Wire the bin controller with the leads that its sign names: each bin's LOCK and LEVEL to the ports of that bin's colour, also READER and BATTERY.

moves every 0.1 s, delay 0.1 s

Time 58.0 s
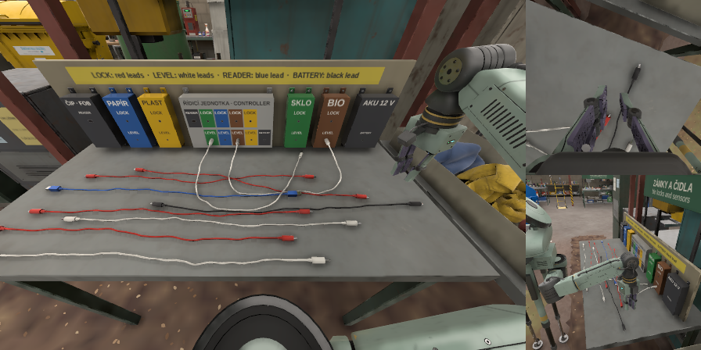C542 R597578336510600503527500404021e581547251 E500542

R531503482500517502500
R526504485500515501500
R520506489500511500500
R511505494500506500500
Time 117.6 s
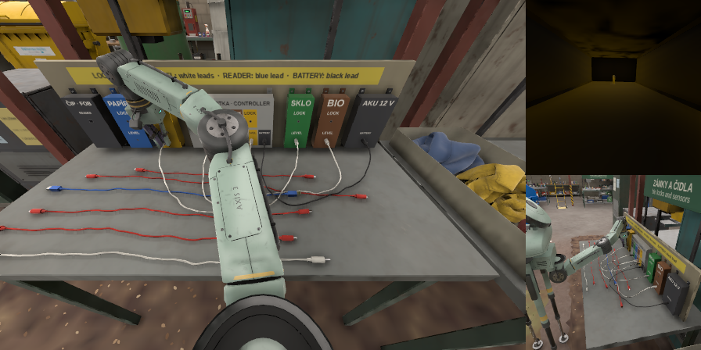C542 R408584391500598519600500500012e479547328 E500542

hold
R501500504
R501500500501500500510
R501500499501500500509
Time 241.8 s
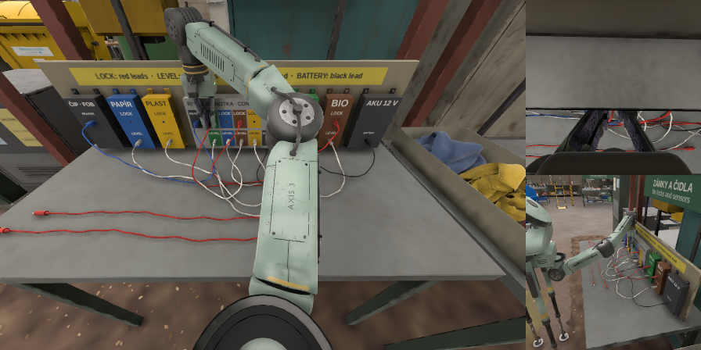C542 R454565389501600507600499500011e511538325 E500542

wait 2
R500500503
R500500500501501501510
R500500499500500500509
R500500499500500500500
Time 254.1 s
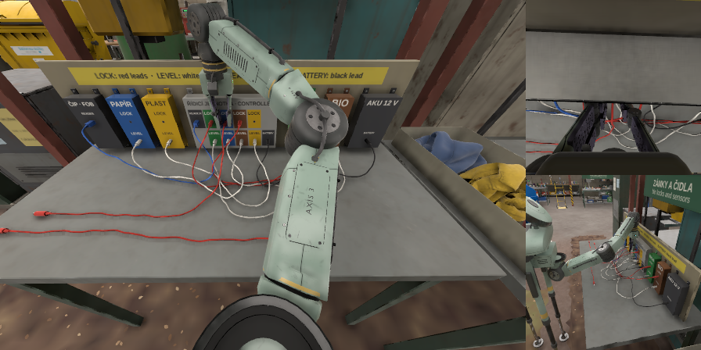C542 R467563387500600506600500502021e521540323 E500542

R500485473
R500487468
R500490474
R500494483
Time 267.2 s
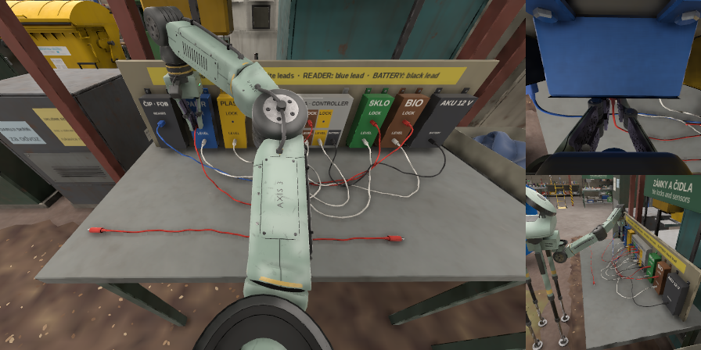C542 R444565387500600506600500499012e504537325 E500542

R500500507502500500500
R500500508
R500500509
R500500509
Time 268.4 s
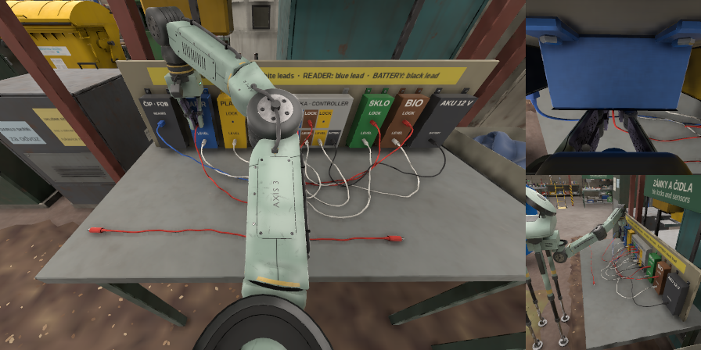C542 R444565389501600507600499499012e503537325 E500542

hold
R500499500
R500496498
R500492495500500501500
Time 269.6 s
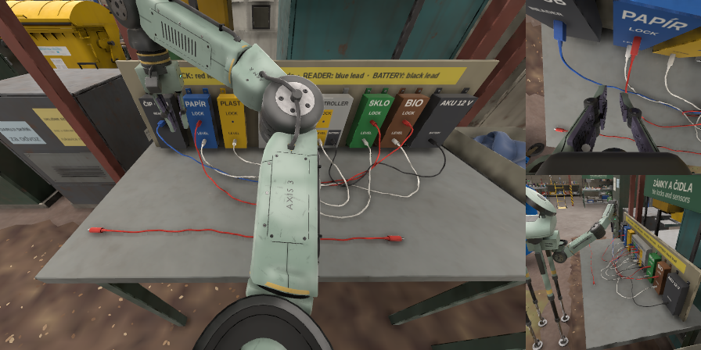C542 R436556368499600508598500519021e508531321 E500542

R478506473500482500500e495502502
R479510473500483500500e496503502
R479513472499482500500e495505504
R478514473499482500500
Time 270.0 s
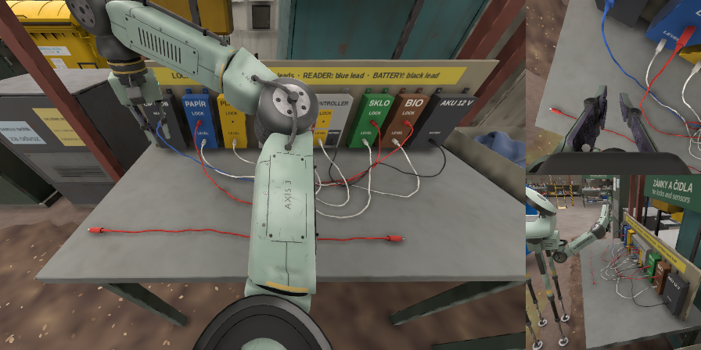C542 R426559356497600507589500545021e506532322 E500542

R477514473500482500500
R478515473500482500500
R479514472499482500500
R479513473499483500500e488506503
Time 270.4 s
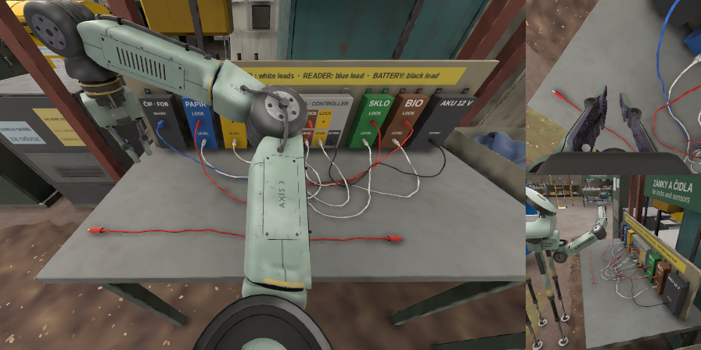C542 R417565344496600506574499568021e502535324 E500542

R478513473500483501500e488504502
R478512472500482500500
R478512472500482500500
R479512473500482500500
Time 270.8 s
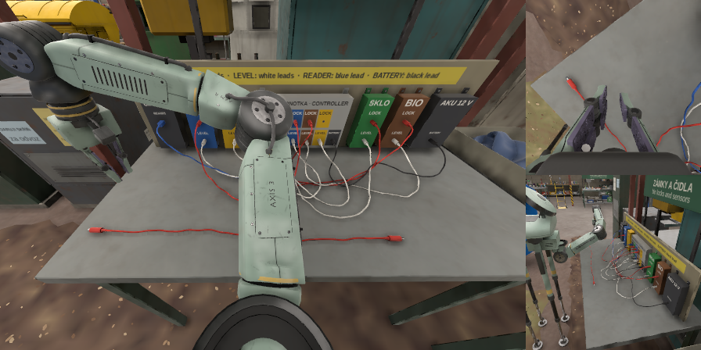C542 R407571332494600504553499585021e496538326 E500542

R479511473499482500500
R479510473499483500500
R478510472500482500500e479505499
R479509474500483501500e480503498
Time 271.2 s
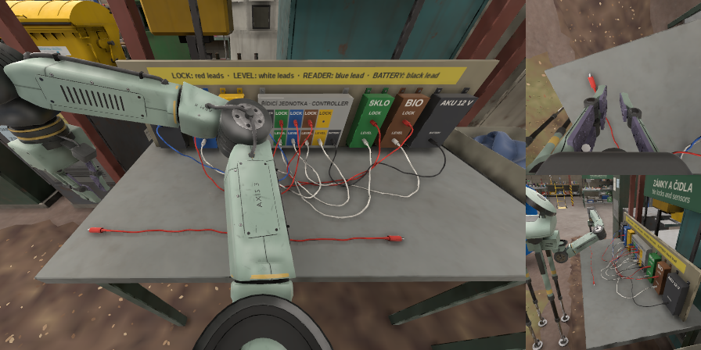C542 R397576320494600502528500596021e487542327 E500542

R483509478500486501500
R487510484500490500500
R493508492500495500500
R498505497
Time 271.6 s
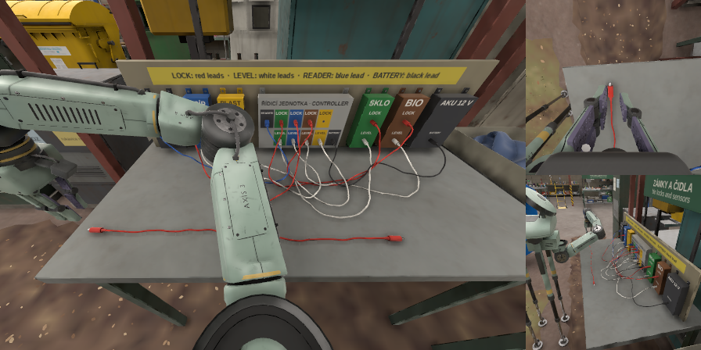C542 R389580311493600501507499600021e479543326 E500542

R500502499499499500500
hold
R500500500500500500500
hold
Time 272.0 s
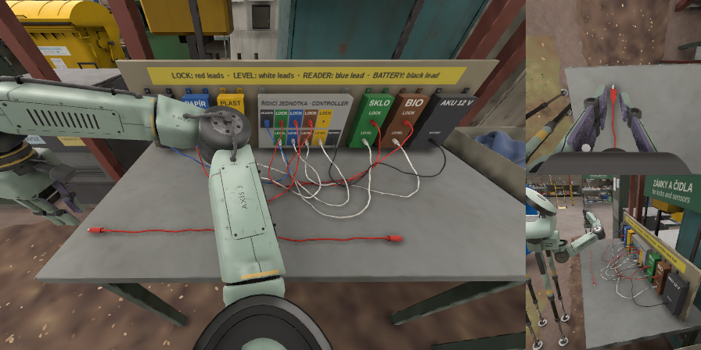C542 R389581310493600500504500600021e478545327 E500542

R501501500
R505506500
R509513500
R514520500
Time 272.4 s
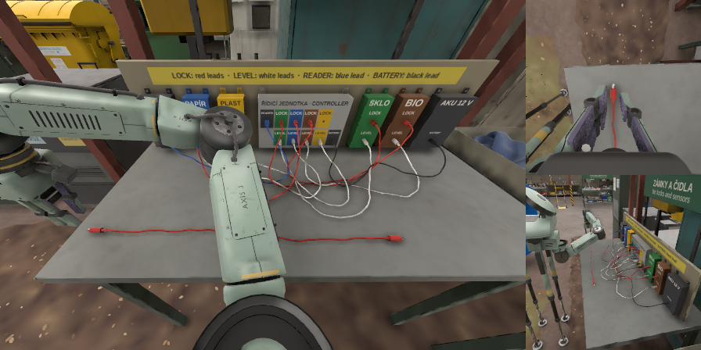C542 R390583310493600501505500600021e479545327 E500542

R516525499e518510507
R511525499500499500500e514509506
R505522500
R501515500500500500500
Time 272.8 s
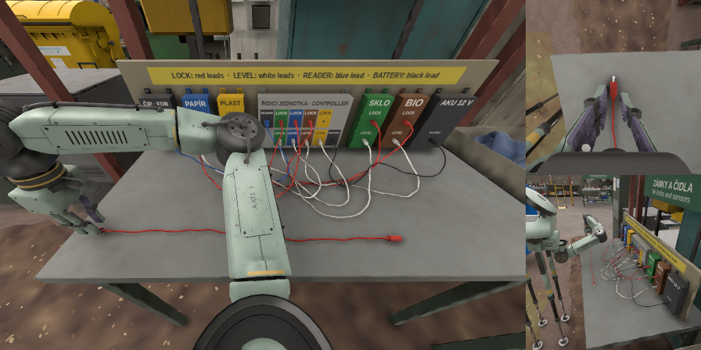C542 R395593309493600501504500600021e485549330 E500542

R500508500
hold
R500501500
R500501500500500500479
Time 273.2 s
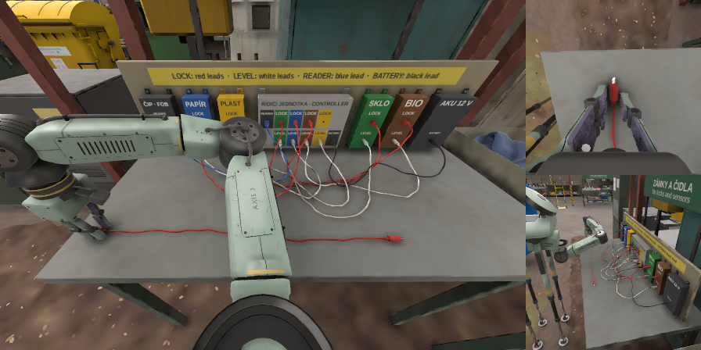C542 R395597309493600501504500600021e486552331 E500542

hold
hold
hold
hold
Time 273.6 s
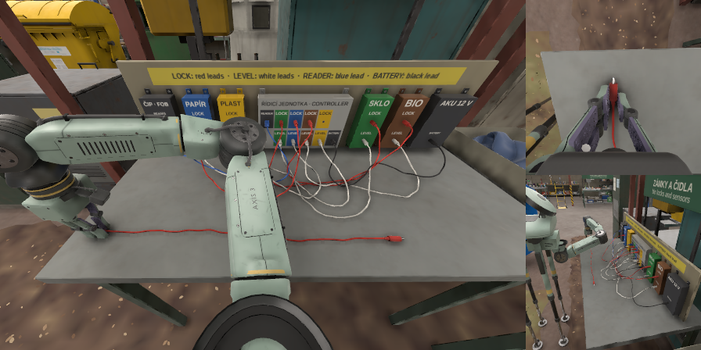C542 R395597309493600501504500600012e486552331 E500542

hold
hold
hold
R501496500
R503489500500501500500
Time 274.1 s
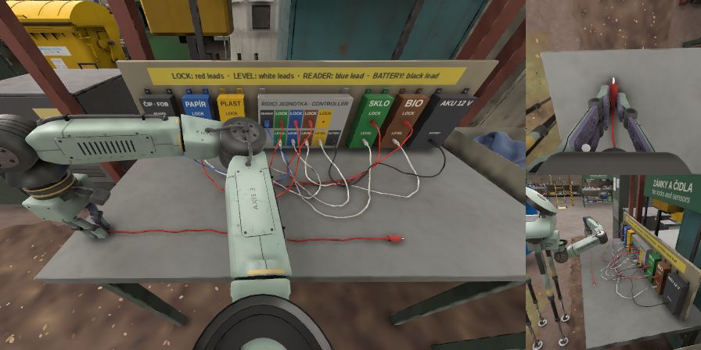C542 R396597309493600501504500600011e486552331 E500542

R506476501500504500500
R510465503500508500500e509481494
R515459509500513500500e514476492
R519456514500516500500e518476491
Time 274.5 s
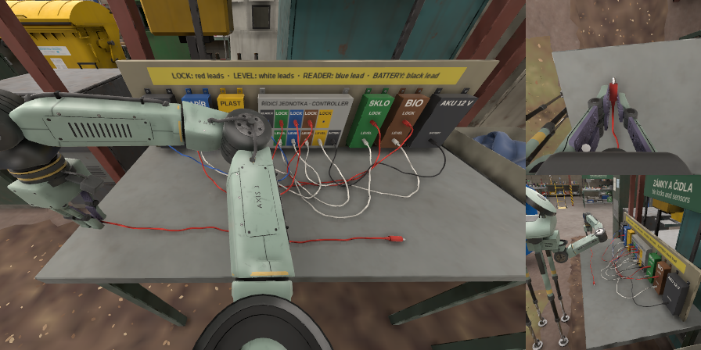C542 R399585310492600502513499599011e488547329 E500542

R522456519500517500500e519478491
R524456522500518500500e519479490
R524457523500519500500e518479489
R524459523500518499500e516479488
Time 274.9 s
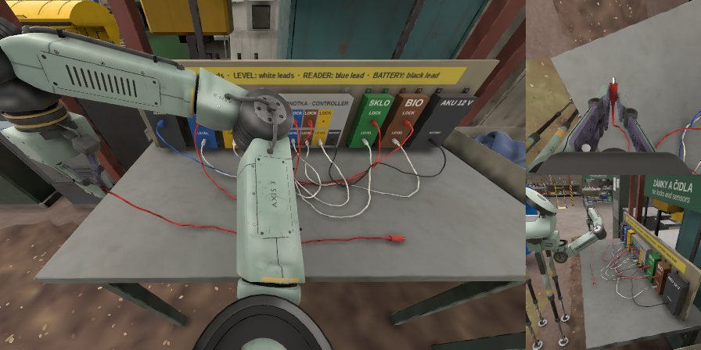C542 R409565319492600503539500592011e497537325 E500542

R526460525500518499500e516480488
R528466527500518500500e517484489
R531472530500518500500
R534478533500518500500
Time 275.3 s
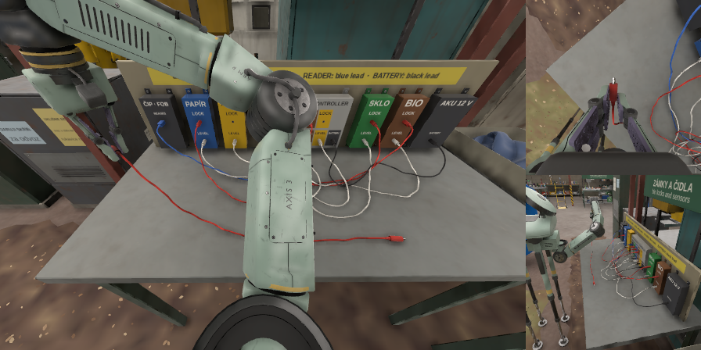C542 R421549330494600505563501578011e504529320 E500542

R536485536501519500500
R538492536501518499500
R539497537500518499500e522499494
R538500538500518500500e521499494
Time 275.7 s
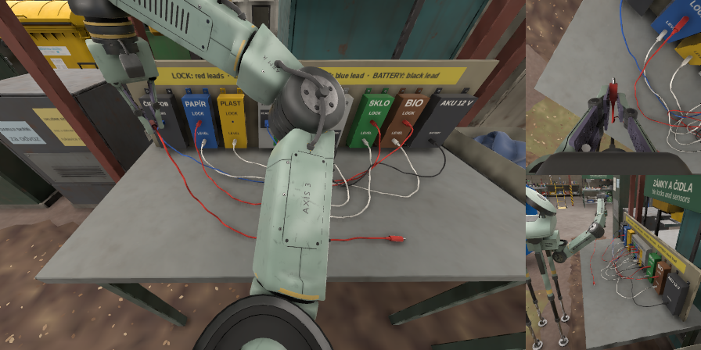C542 R438543345495600506582500558011e514527317 E500542

R539501538500518500500e519501495
R538502537500518500500e516502496
R539505538501519499500
R537509536501518499500
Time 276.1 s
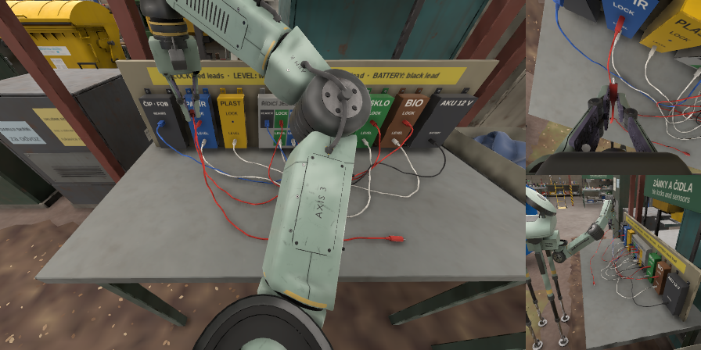C542 R455544362497600507595501533011e522528315 E500542

R534518533501518500500
R529527530500517500500
R522532525500514500500e513513503
R516533522501510500500e512513503
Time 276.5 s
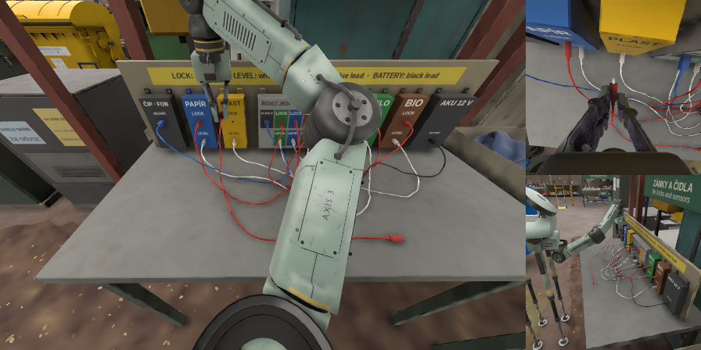C542 R469553375499600507600501507011e528532316 E500542

R509528518501505500500e506511505
R503521515500502500500
R499512510
R499505508
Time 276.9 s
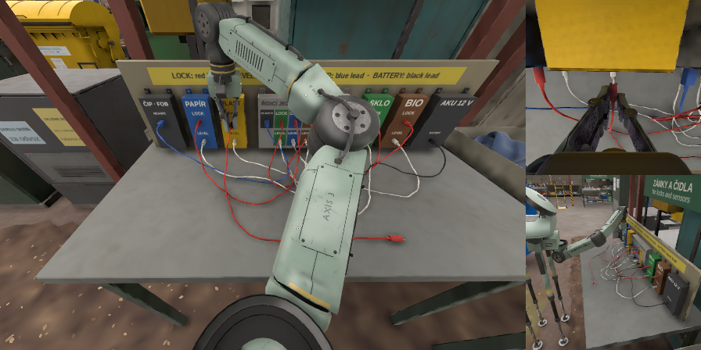C542 R473564383499600507600501500011e531537317 E500542

R500500505
R500500502
hold
hold
hold
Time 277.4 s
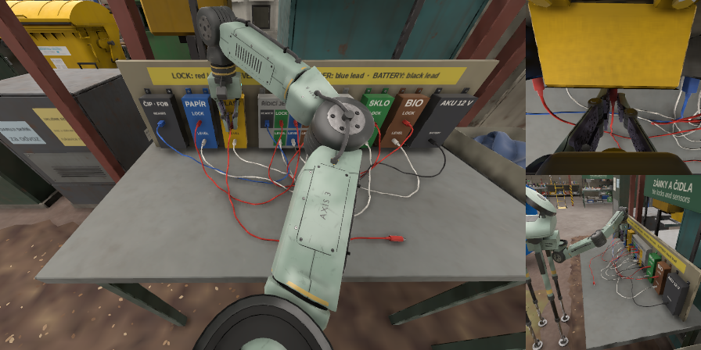C542 R473565385500600508600501500011e530538319 E500542

R499500501
R499500502
R499500502
R500500502
R500500504
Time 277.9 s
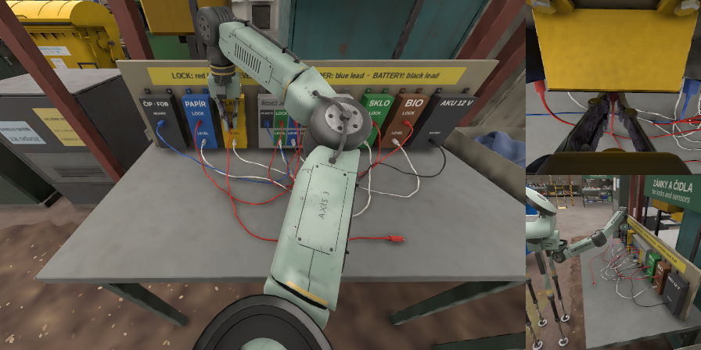C542 R472565385499600508600501500011e529538319 E500542

R500500506
R500500506501500500500
R500500506
R500500507502500500500
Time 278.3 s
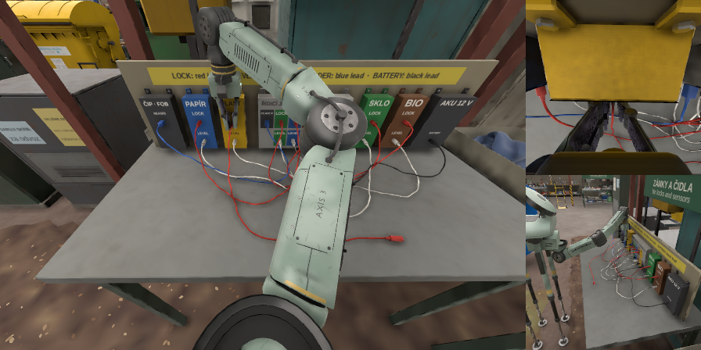C542 R472565387500600507600500500011e528539320 E500542

R500500508
R500500509
R500500510
R500501510
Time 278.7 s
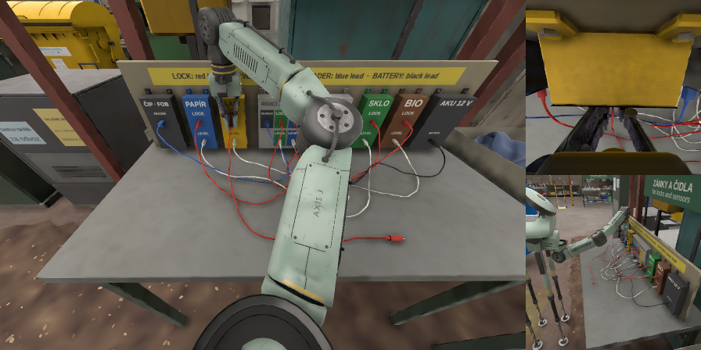C542 R472565388500600507600500500012e526539321 E500542

hold
hold
R500500508503501500500
R500500510
hold
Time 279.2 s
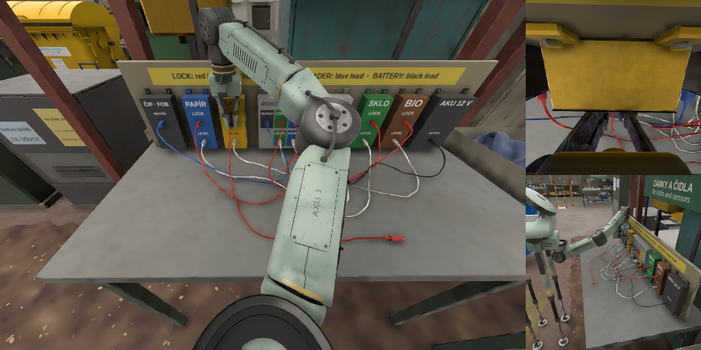C542 R472565389500600507600500500012e525539321 E500542

R500500509504500501500
hold
hold
R500500504502501501500
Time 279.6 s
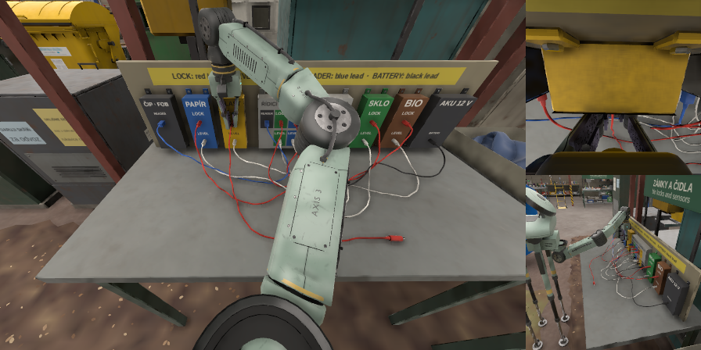C542 R472565390500600507600500500012e525539321 E500542

R500500500501501501510
R500500499500501500509
R500499499500500500500
hold
